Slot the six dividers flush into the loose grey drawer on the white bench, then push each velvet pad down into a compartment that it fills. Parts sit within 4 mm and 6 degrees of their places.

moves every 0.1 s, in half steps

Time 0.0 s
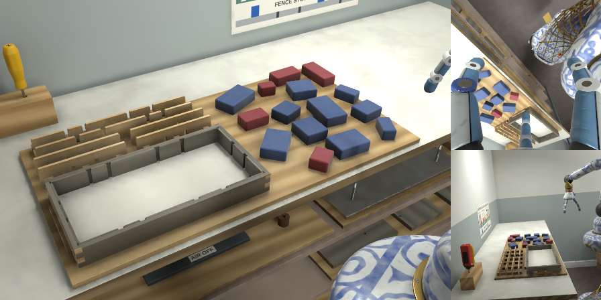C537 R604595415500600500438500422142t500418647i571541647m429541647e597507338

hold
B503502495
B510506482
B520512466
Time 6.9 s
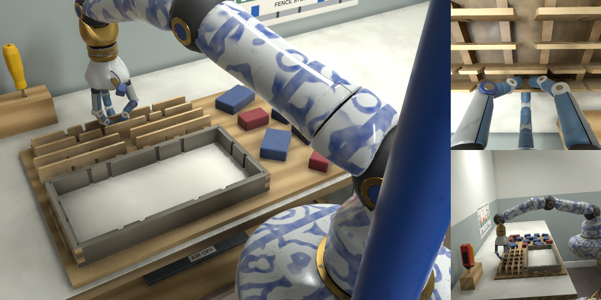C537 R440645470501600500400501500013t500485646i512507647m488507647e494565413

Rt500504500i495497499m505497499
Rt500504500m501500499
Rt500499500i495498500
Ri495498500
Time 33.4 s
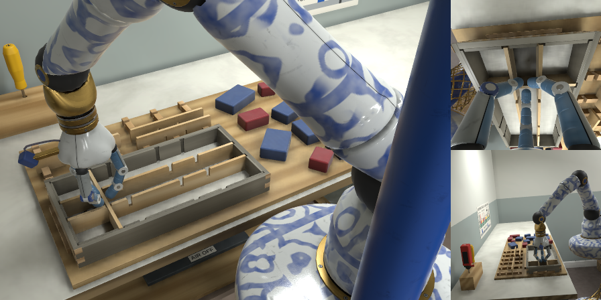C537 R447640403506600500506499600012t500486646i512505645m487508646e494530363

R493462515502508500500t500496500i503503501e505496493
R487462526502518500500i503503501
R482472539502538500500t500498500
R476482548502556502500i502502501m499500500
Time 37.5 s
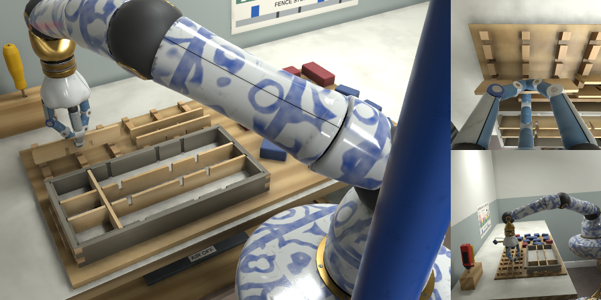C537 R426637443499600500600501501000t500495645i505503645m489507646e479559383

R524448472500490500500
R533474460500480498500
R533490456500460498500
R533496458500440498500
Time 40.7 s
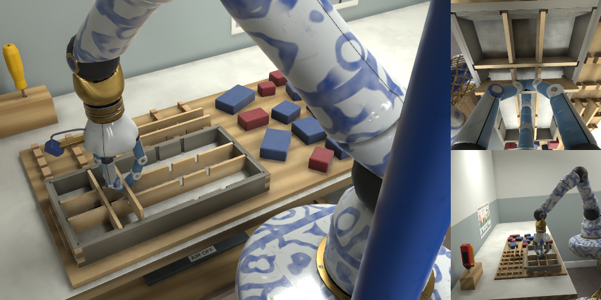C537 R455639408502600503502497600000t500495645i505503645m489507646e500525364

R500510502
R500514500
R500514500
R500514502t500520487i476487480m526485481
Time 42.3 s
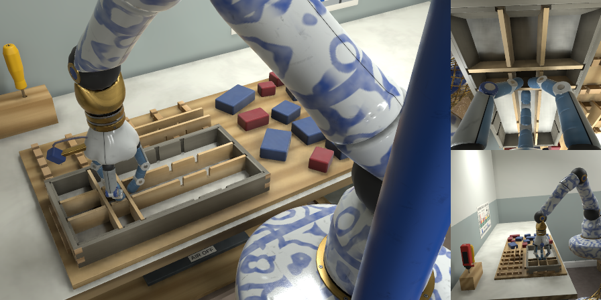C537 R455642408502600503502497600015t500486646i513507645m485509647e498527364

R501470504t500493502i510508504m499500500
R507458518500508500500t500493501i508507502
R513454535500518500500t500498500i502501500
R518466553500536502500t500501499i497497499e502498509
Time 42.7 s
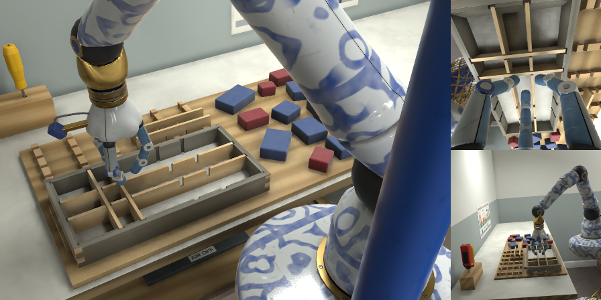C537 R457633414502600503513497599026t500479647i521513648m484509647e502524365

R523482566500554502500i495496499
R527492571500564502500i496497499
R527498571500568502500t500501500
R527500571502570502500
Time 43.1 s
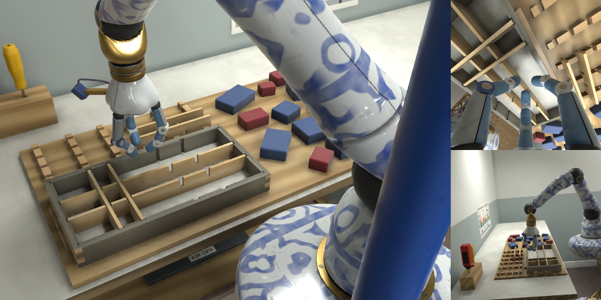C537 R462632429501600501558498581022t500481646i516510647m484509647e499527369

R527500571502570502500
R529500571500568502500
R529500571500568502500
R527502571500568500500
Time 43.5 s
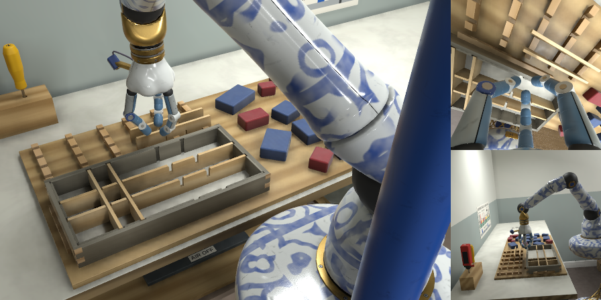C537 R468632445501600500592499540021t500482647i516510647m484509647e495532377

R525504570500566500500
R525508568502556502500
R524512562502542502500
R518514542500524500500
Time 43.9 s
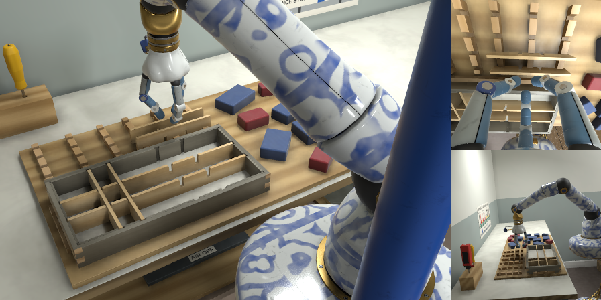C537 R472634458500600500600500504021t500482647i516510647m484509647e492540387

R509516524
R504510511
R502504502
hold
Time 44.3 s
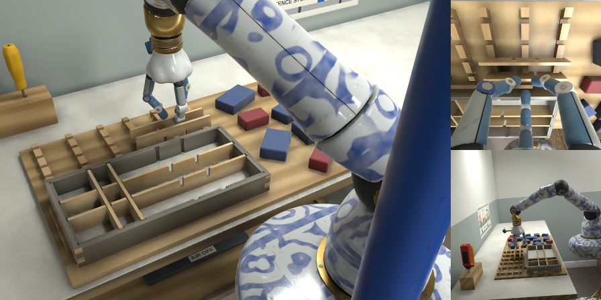C537 R474636461501600499600499501021t500482647i516510647m484509647e492542390

hold
R498506500502500502500
R498514500
R498520500e490512498
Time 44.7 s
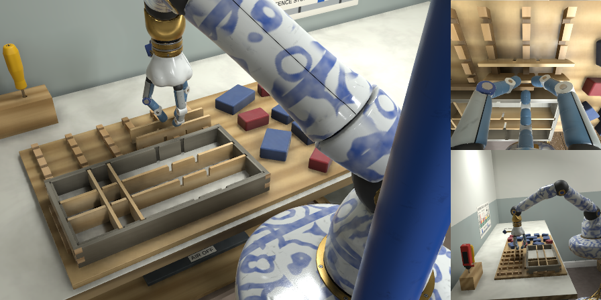C537 R473638461500600500600500501021t500482647i516510647m484509647e492542390

R500524500
R500526500
R500522500t500503500i498498500m503499500
R500516500t500505500i496497500m504498500
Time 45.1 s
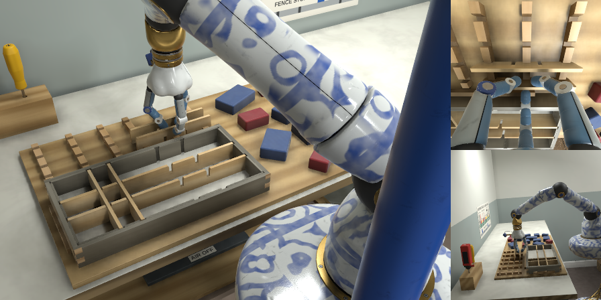C537 R473643461500600500600500501019t500483647i516509647m485509647e490545391

R500510500t500505500i496497500m504498500
Rt500505500i495498500m505497500
Rt500505500i495498500m505497500
Rt500505500i495497500m501500500
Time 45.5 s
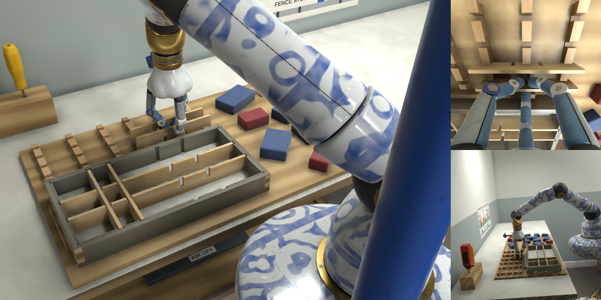C537 R473644461500600500600500501009t500488647i511506647m488507648e490546391

Rt500506500i499499500
Rt500506500
Rt500505497i493496496m508495496
Rt500514490i480489486m522487486
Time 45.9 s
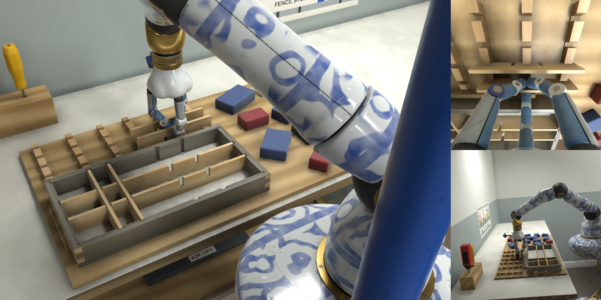C537 R473644461500600500600500501004t500493647i508504646m488508647e490546391

Rt500523483i470483475m532480474
R500496500t500526481i469483472m535479470
R500482500t500525482
R500464498
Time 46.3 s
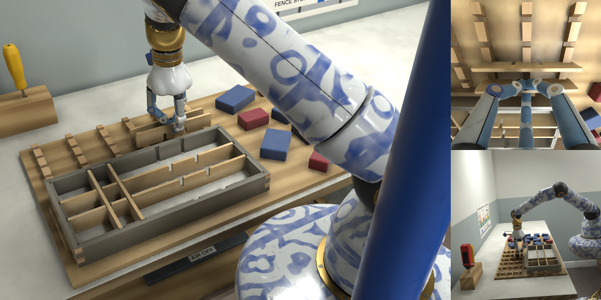C537 R473642461499600500600501501000t500494645i505502644m490507647e490545390

R502442492
R502430482i471485474m533480471
R503450466500490500500
R503476454500478500500
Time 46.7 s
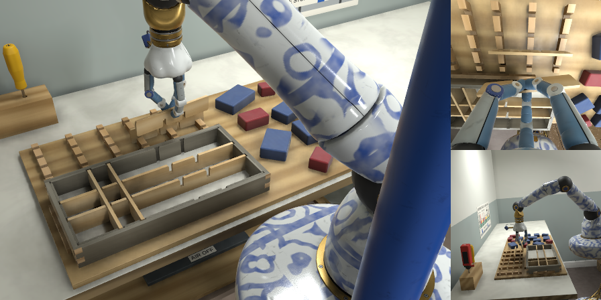C537 R474630456499600501600501506000t500494645i506501644m491507646e494537385

R504490452500458500500
R503496454500440498500
R503498456500432498500
R503498454498428498500
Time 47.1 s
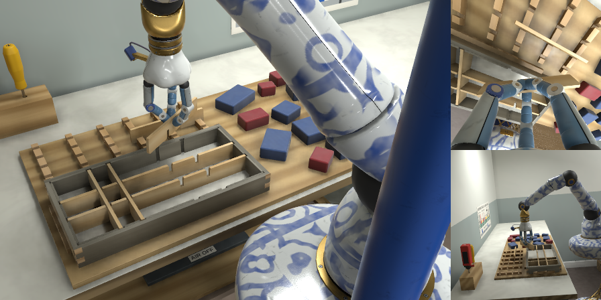C537 R474630447499600501590500544000t500494645i506501644m491507646e499529379

R505498456498428498500e524474480
R503500456500430500500m532479471
R501500453500430500500
R505498456500428498500
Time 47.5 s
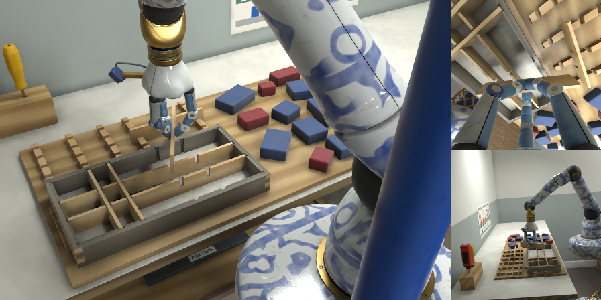C537 R475629435499600501547499588000t500494645i506501644m491507646e505523375

R505500456498428498500
R503502456498432500500
R503504456500448500500
R504506458500466498500
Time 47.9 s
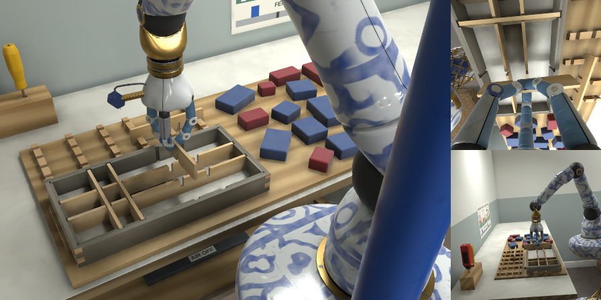C537 R476630425499600501504499600000t500494645i506501644m491507646e512518372

R503512466498482498500
R501514476
R500510488
hold
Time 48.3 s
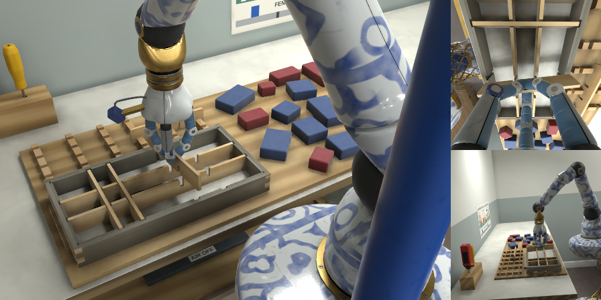C537 R477633421500600500499500600000t500494645i506501644m491507646e513518371

hold
hold
R502502500502514498500
R502506498505524497500
R502510498505518497500
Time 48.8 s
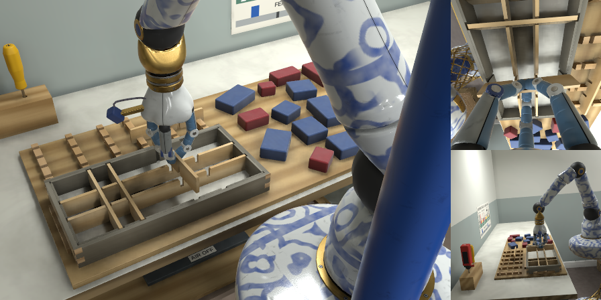C537 R477633421501600502508498600000t500494645i506501644m491507646e512518370

R502514500
R500514500
R500512500
R500514500
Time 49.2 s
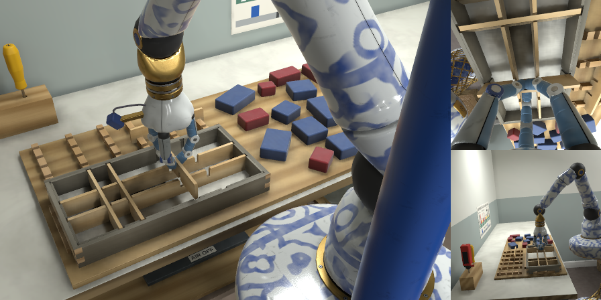C537 R477636421502600503511497599000t500494645i506501644m491507646e510519370

R500514500
R500510500
hold
hold
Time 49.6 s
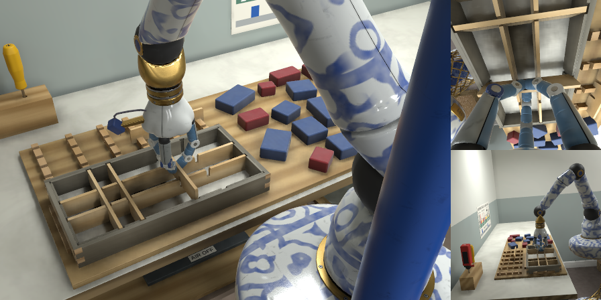C537 R477639421502600503511497599000t500493645i506501644m491507646e508520370

hold
R500502502496500499500
R500506502495498497500
R500510502
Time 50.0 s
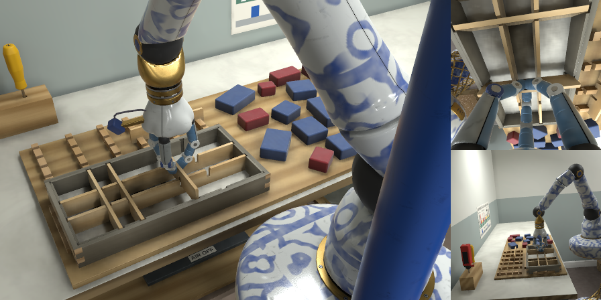C537 R477639421503600501510499599000t500493646i506501644m491507646e507521372

R500512500
R500514502
R500514502t500519487i476488481m526483480
R500512500t500507496i491496495m510494495
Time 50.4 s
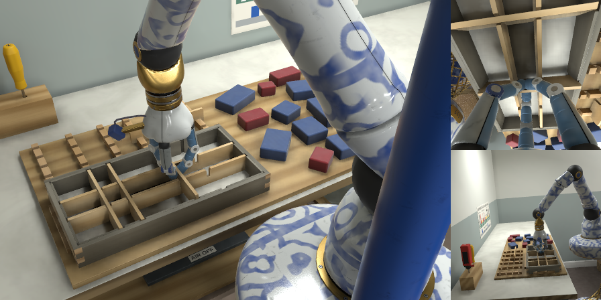C537 R477642421503600501510499599000t500493646i506501644m490507646e506522373

R500510500t500499500i500501500m500501500
Ri501501500m499501500
Rt500499499i501501499m499501499
R500498502t500499499i502501499m499500499e495502495
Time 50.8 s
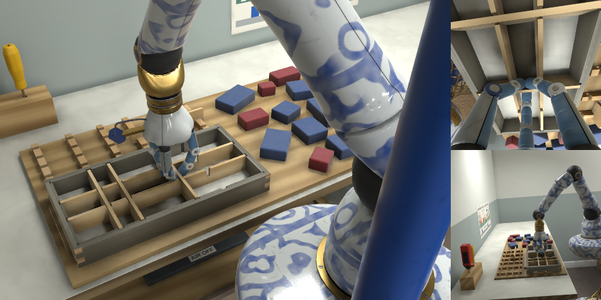C537 R477644421503600501510499599005t500491646i508502645m488509647e505523373

R500496502t500496499i504503500m497501499
R500496500t500495501i505505502m497501500
Ri506507503m497500500
Rt500497501i506507503m500499500
